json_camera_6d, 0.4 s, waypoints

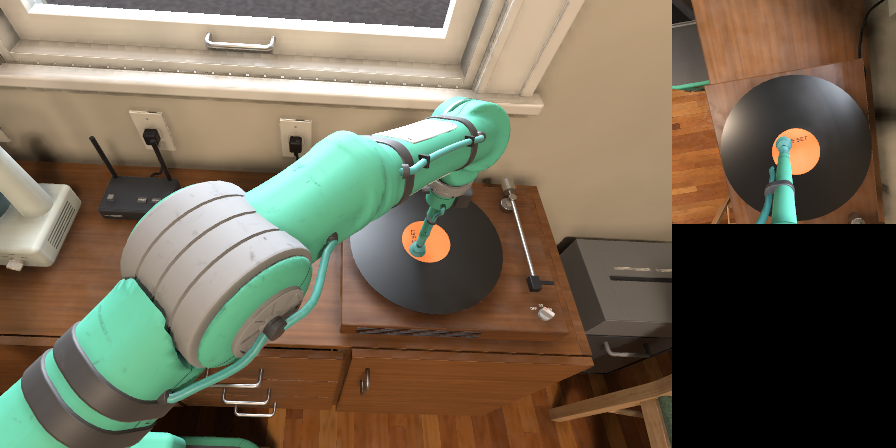R 159 51 781, -5 55 83, 2 -83 55, 0. Camera 753, 5 -55 -83
{"arm": {"position": [0.159, 0.051, 0.781], "rotation": [-0.999, -0.043, -0.025, 0.022, -0.832, 0.554], "gripper": 0.000}}

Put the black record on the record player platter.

{"arm": {"position": [0.160, 0.052, 0.784], "rotation": [-0.998, -0.047, -0.031, 0.022, -0.830, 0.557], "gripper": 0.000}}
